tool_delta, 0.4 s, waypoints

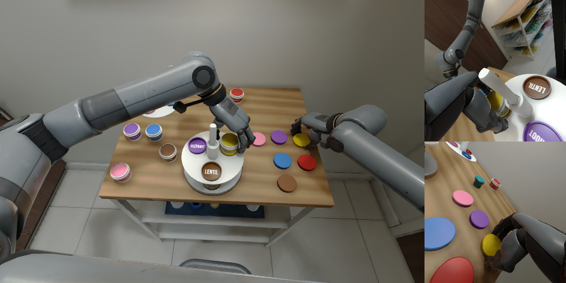R 309 573 413, 2 100 2, -40 -1 91, 48, tips 16 15 124, 26 79 125, 6 78 124, -13 40 60. L 50 483 339, 0 100 -1, -89 0 47, 62, tips 17 -7 123, 27 -86 125, 6 -86 124, -13 -40 65. Base. Head 5 55. Camera 590, 0 82 57, 100 0 0

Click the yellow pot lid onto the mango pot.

R510503457500500500485t503531493i499483497m500486496r500501498 L498507457500500492501t500501500i500500500m500499500r500500502 B500500500 E499500
